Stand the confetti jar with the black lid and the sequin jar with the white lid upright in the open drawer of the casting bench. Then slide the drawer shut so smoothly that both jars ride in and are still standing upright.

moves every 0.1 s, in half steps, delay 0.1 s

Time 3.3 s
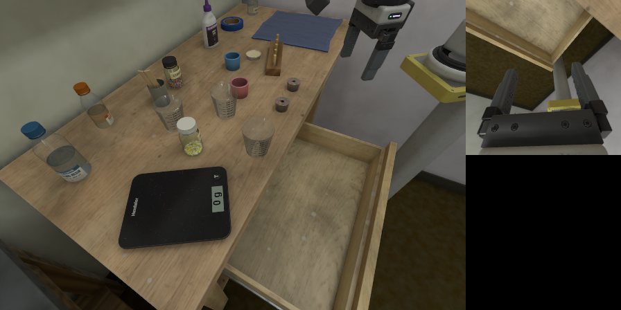C552 R549555343500600500485500599068

hold
R492502506500502500500
R477504517499508503500
R457508531498514505500
R437512544500518509500
R422516555499518512500
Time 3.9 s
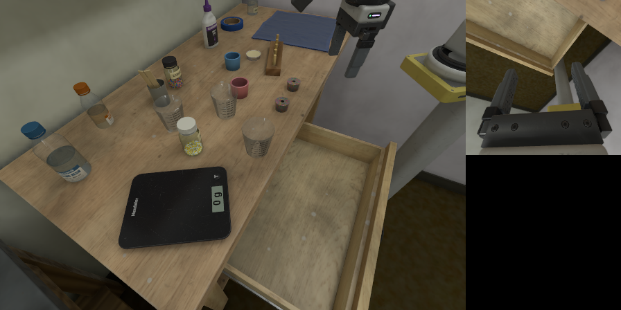C552 R542556348497600499492501600068

R414516561498518514500
R412516562499518518500
R412516562502516519500
R412516562502514519500
R412516562502512519500
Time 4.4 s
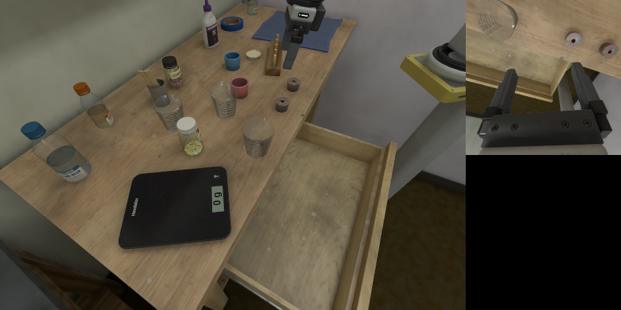C552 R516561366481598501510501600068

R412516562503510521500
R410516563503508521500
R410514563503506521500
R412514562504506523500
R412514562504506523500
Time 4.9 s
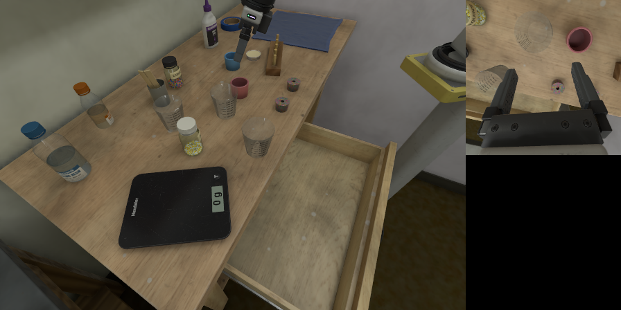C552 R495565382465594504516502599068

R412514562505504520500
R412516562506504517500
R414516561506504517500
R414516561503504516500
R414518561504504514500
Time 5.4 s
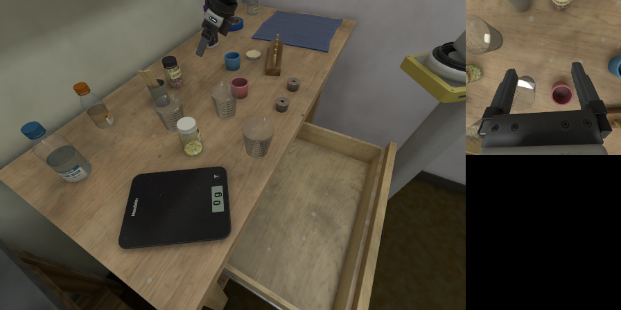C552 R468570400449585510521501598068

R417522558505504511500
R421524554503504507500
R436526542500504504500
R455524527
R475516512
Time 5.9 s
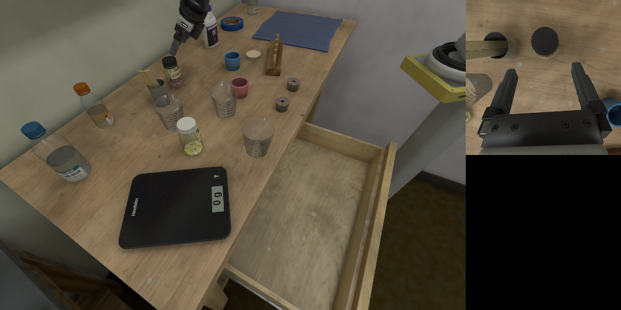C552 R451575412444582513524500597068

R491508504
hold
hold
R490512502
R478530506
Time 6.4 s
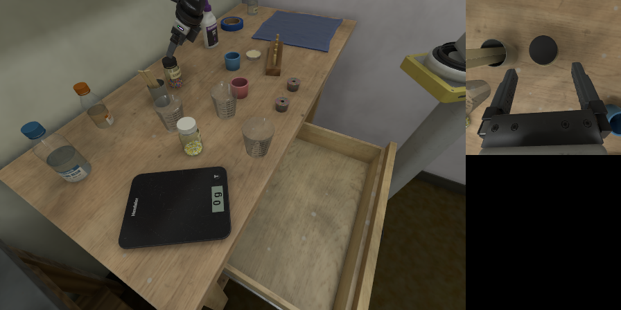C552 R448577413444582513524500597068

R471546509
R467550509
R472542506
R480528505
R490514502
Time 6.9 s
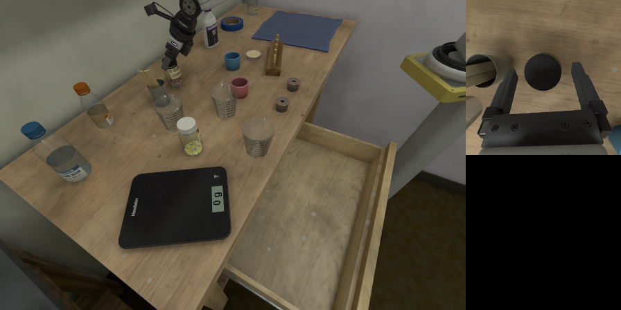C552 R441589415444582513524500597068

hold
hold
hold
R500498500500500500460
R500500500500500500460
R500500500500500500460
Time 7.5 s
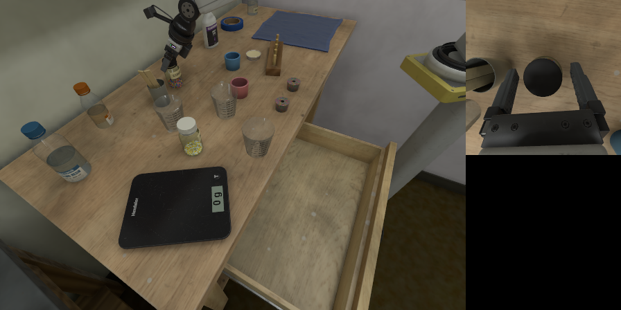C552 R440589416444582513524500597054

R500500500500500500460
R500500500500500500490
R500500500500500500490
R500490500500500500490
R502474499
R504450498
R506426499
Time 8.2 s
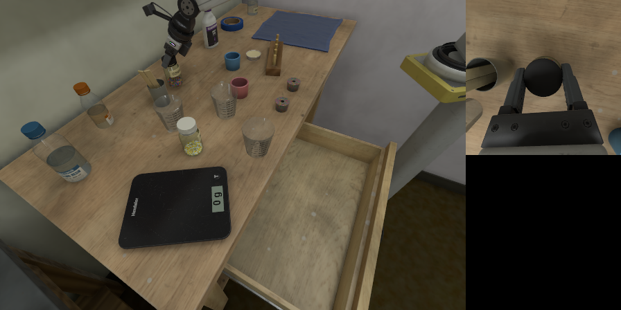C552 R440587416444582513524500597043

R510410493
R521412484
R532428468500496500500
R546452452500494500500
R556470439500492500500
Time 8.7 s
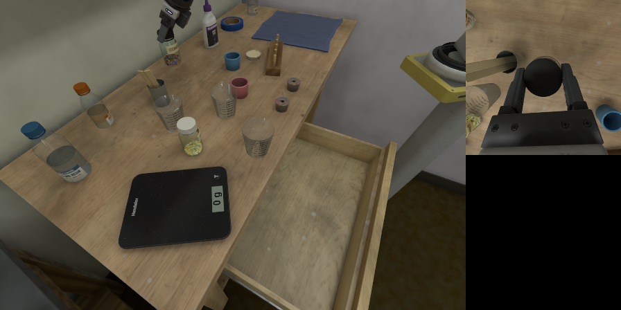C552 R446565411444582512522500598043

R565482431500490500500
R571492424499490498500
R574498420499488498500
R575500418500488500500
R575500419500488500500
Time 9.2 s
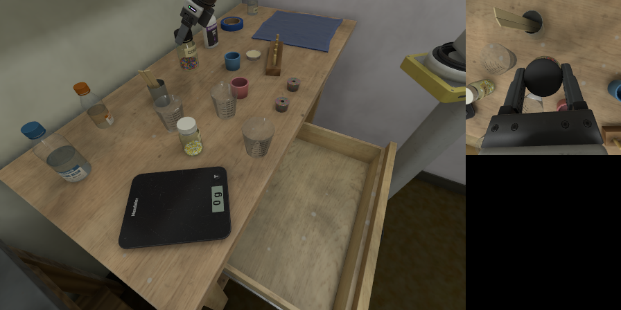C552 R465561391443582507513500599043

R575502419499486498500
R574502420499484498500
R573500418500484500500
R573500418500484500500
R573500418500482500500
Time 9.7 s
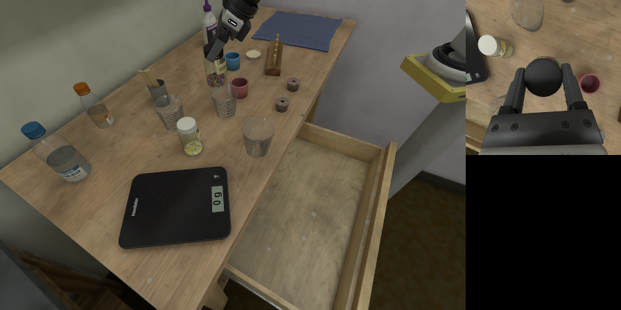C552 R485561369442582499499500600043

R573500418500480500500
R575500418499480498500
R575500418499480498500
R573500418500478500500
R573502418500476500500
